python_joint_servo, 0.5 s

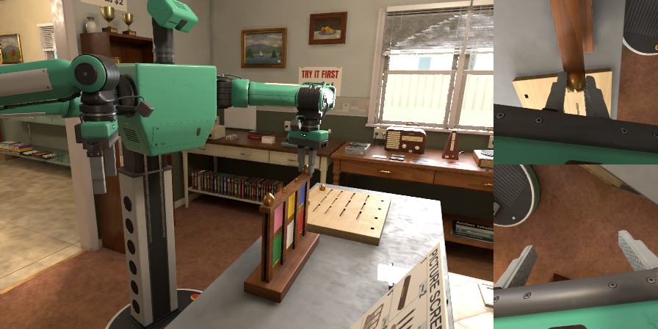R joints 101 81 -90 123 -83 98 -12, 436 -412 320, 0 0 -100, 82 -58 0, 110. L joints 87 40 -86 108 89 -92 -23, 553 157 254, 0 0 -100, -100 1 0, 24. Torso joints 723. Base. Camera 1106 -704 527, -66 71 -25, 73 68 1
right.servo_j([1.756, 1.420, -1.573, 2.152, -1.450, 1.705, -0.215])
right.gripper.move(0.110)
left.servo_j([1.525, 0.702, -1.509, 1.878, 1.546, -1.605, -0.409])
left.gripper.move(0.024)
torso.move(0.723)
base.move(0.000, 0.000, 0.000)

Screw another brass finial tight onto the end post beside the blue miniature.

right.servo_j([1.800, 1.419, -1.619, 2.151, -1.446, 1.699, -0.216])
left.servo_j([1.532, 0.701, -1.522, 1.877, 1.548, -1.599, -1.538])
left.gripper.move(0.000)
